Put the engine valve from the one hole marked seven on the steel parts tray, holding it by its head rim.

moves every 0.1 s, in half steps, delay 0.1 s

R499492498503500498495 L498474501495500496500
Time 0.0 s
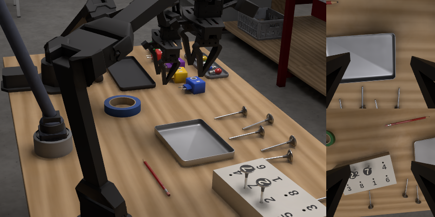C524 R521593511499600499474501596066 L503626582499600501474499597066

R506502498502504503500 L496472512
R517518497503510512494 L491468531
R533538493502518522500 L485450559
R547558489502524529496 L479432587
R557570485504528536500 L473432607
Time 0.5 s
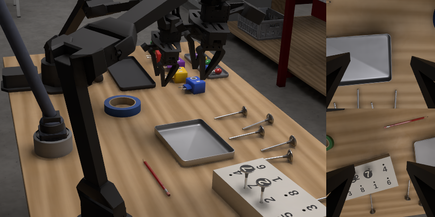C524 R524596511493600500479498598053 L502629586497600503474496597066

R561574485505530537500 L468438617
R562574487505532537500 L467442620
R562574487505532537500 L467444620
R564572488505532537500 L466448618
R566568489506532536500 L465448617
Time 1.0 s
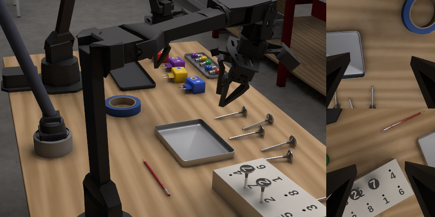C524 R535610508469595506500493600053 L496624608498600502474497597066

R565566490506532536500 L465452612
R564566488506534536500 L466454607
R562568489506532536500 L471460592
R560572490505532535500 L475466577
R552574493505532535500 L482472554
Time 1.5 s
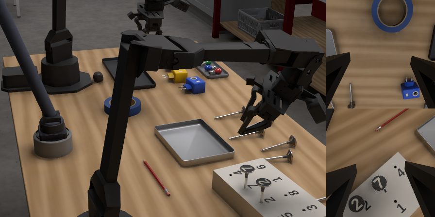C524 R546625506448584517522494597053 L491620627498600501474498597066

R542572495505532535500 L487474532
R529562498505528530500
R516548499503522524500
R507532500502514515500 L496478505
R501516502501508509500
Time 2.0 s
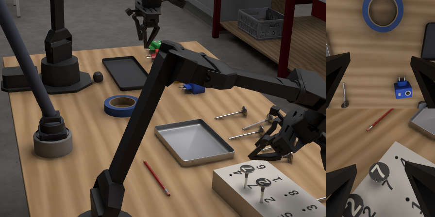C524 R552638505436571529540499592053 L489619632498600501474498597066

hold
hold
R498500501
R490504504502500496500
R482514505504500495496
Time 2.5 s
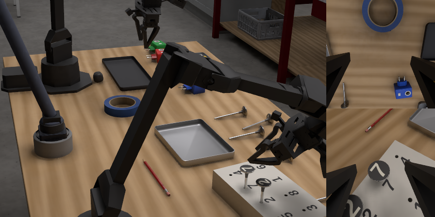C524 R552640505434569530542500591053 L489619632498600501474498597066

R477534505502498496500
R478546507502498499500
R484540505
R490530504
hold
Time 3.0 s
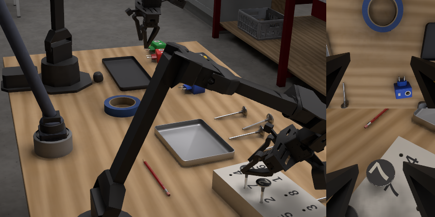C524 R549648506434569530542500591049 L489619632498600501474498597066

hold
hold
hold
R498500501500500500460
R498500501500500500460
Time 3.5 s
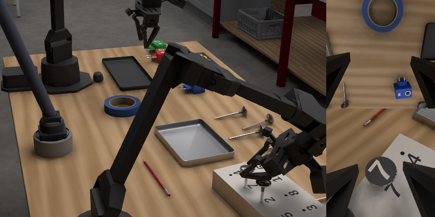C524 R549649506434569530542500591048 L489619632498600501474498597066

R498500501500500500460
R498498501500500500466
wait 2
R499494503502500499500
R500470504502500496500
R503442505505500492500
R503418505
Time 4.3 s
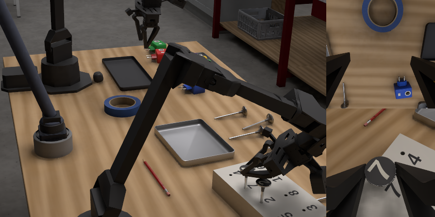C524 R549649506434568530542500591031 L489619632498600501474498597066

R505396504505500490500
R504388502
R501392502
R501412502
hold
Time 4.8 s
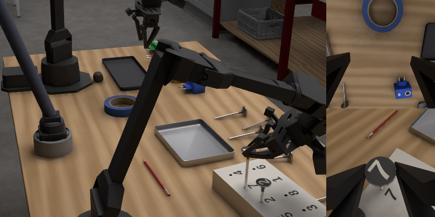C524 R549637506434568531542500591031 L489619632498600501474498597066

hold
hold
R498456515500502481500
R491448534496502474500
R475448565488504463500
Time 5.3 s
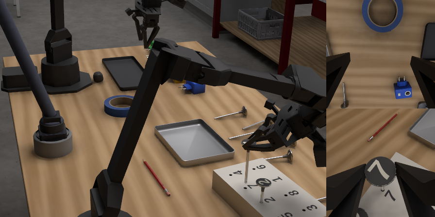C524 R548633506435569530542500591031 L489619632498600501474498597066

R463458592484504456500
R453470613482504452500
R447482621481504451500
R448500627481504451500
R451514633479504452500
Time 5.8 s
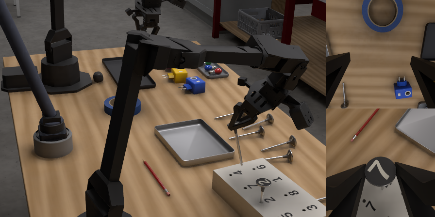C524 R542632524455587520546503589031 L489619632498600501474498597066

R453520631481504451500
R456520632481504451500
R456528632481502451500
R455532630479502452500
R453538627479502452500
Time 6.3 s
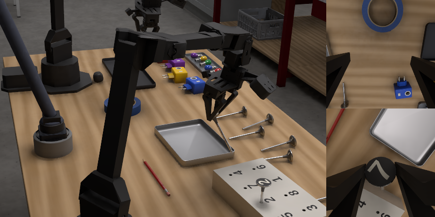C524 R533638548484599505551504586031 L489619632498600501474498597066

R452544623477502453500
R454554619477502453500
R458562614477502453500
R462568600477502453500
R467572587479502452500
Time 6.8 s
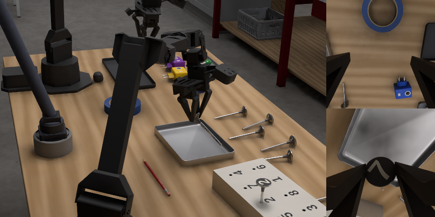C524 R525650570514598487555503584031 L489619632498600501474498597066

R477572564481502455500
R484566546483502461500
R492552529488502470500
R497538518493502478500
R501530509
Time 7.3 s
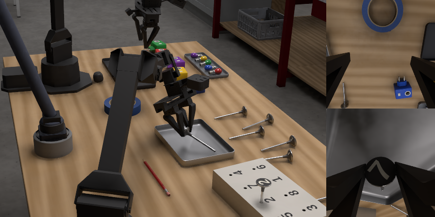C524 R521666579537589473557501582031 L489619632498600501474498597066

R502524503498500494500
R502516503
hold
hold
R503506501
R504500502500500500512
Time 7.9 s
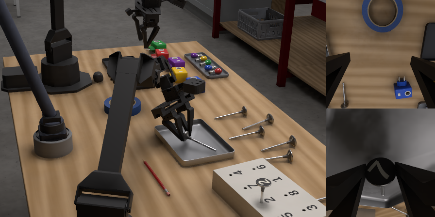C524 R521668580541587473557500582031 L489619632498600501474498597066

hold
hold
R503488505
R503482505
R502450511506500498500
R497414518511500498523
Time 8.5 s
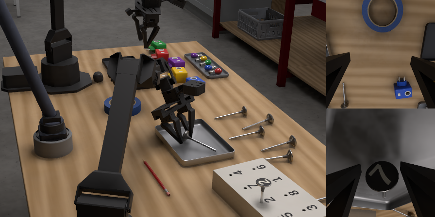C524 R521670579541587471557501582043 L489619632498600501474498597066

R487380525513500499500
R476358529
R462354533511500498500
R453366534508500497500
R454388532505500497500
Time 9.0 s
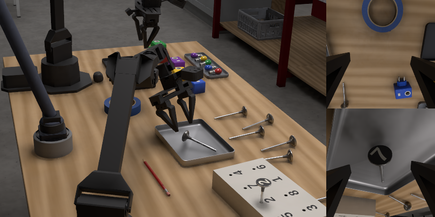C524 R518658582540587471557501582066 L489619632498600501474498597066

R459422526
R471448518
R485464510502500499500
hold
hold
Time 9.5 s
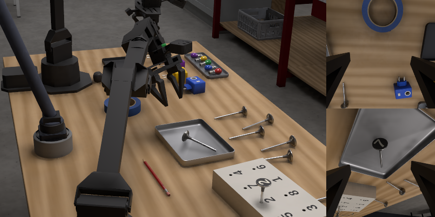C524 R511644586541587472557500582066 L489619632498600501474498597066

R498484501
hold
hold
hold
hold
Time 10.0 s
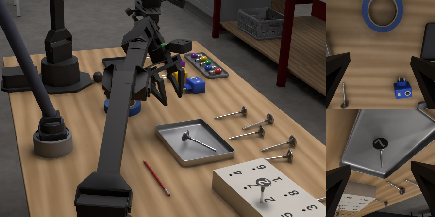C524 R511644586541587471557500582066 L489619632498600501474498597066

hold
hold
hold
hold
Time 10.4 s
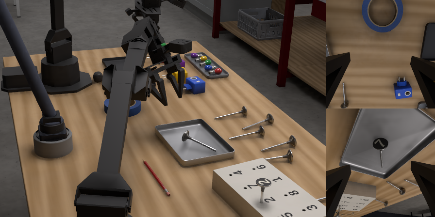C524 R511644586541587471557500582066 L489619633498600501474498597066

hold
hold
hold
hold
hold
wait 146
done
